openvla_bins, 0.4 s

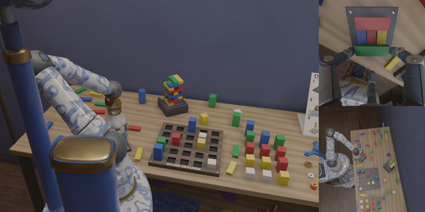R -184 151 1337, -1 85 53, 99 8 -11, 83, tips 0 -50 147, 44 26 146, -40 24 146. Base. Camera 915, 0 -84 -54

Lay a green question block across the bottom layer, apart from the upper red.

127 141 138 128 128 128 145 128 127 128 130 130 128 128 128 128 128 128 128
